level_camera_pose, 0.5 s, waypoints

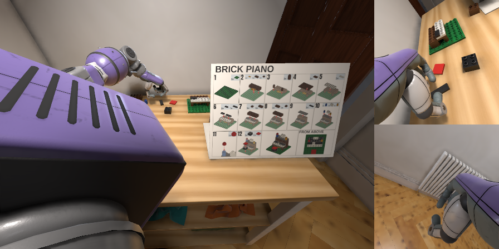R 528 68 -346, 1 100 0, 98 -1 -18, 7, tips 17 31 107, 18 63 108, 6 44 74, -10 40 66. L -149 355 633, 0 100 -2, -96 0 -29, 13, tips 18 -27 106, 17 -67 108, 6 -43 74, -10 -40 66. Base. Head 60 40. Camera 394, 0 64 76, 100 0 0
R632517163501600500598499482007t500500500i500500500m500500500r500500500 L463589408500600498404500471013t500500500i500500500m500500500r500500500 B500500500 E500500

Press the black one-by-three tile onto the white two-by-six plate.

R632517163501600500598500482006t500501500 L464593415500600500404500471013
